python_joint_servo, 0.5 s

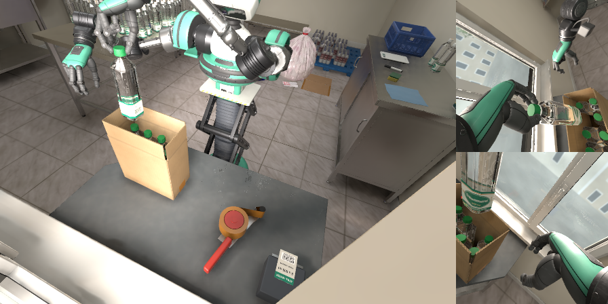R joints 41 64 -8 109 73 -81 12, 511 -333 360, 12 11 -99, 96 23 14, 54, tips 15 13 124, 24 82 125, 6 82 125, -10 41 66, -22 39 60. L joints 107 0 -51 63 70 -87 -7, 533 -113 552, 28 3 -96, -45 89 -10, 20, tips 16 -29 124, 24 -62 125, 6 -66 126, -10 -43 56, -22 -42 51. Torso joints 296. Base. Camera 967 372 792, -66 -23 -72, -41 91 8
right.servo_j([0.724, 1.114, -0.139, 1.897, 1.272, -1.410, 0.202])
right.gripper.move(0.054)
right.move_thumb(0.015, 0.013, 0.124)
right.move_index(0.024, 0.082, 0.125)
right.move_middle(0.006, 0.082, 0.125)
right.move_ring(-0.010, 0.041, 0.066)
right.move_little(-0.022, 0.039, 0.060)
left.servo_j([1.870, -0.006, -0.882, 1.094, 1.218, -1.520, -0.128])
left.gripper.move(0.020)
left.move_thumb(0.016, -0.029, 0.124)
left.move_index(0.024, -0.062, 0.125)
left.move_middle(0.006, -0.066, 0.126)
left.move_ring(-0.010, -0.043, 0.056)
left.move_little(-0.022, -0.042, 0.051)
torso.move(0.296)
base.move(0.000, 0.000, 0.000)

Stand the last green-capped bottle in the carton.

right.servo_j([0.720, 1.116, -0.135, 1.900, 1.274, -1.409, 0.203])
right.move_thumb(0.014, 0.013, 0.124)
right.move_ring(-0.010, 0.041, 0.065)
right.move_little(-0.021, 0.040, 0.059)
left.servo_j([1.765, -0.005, -0.914, 1.112, 1.212, -1.497, -0.171])
left.gripper.move(0.005)
left.move_thumb(0.016, -0.060, 0.111)
left.move_index(0.021, -0.048, 0.120)
left.move_middle(0.005, -0.046, 0.117)
left.move_little(-0.021, -0.041, 0.051)
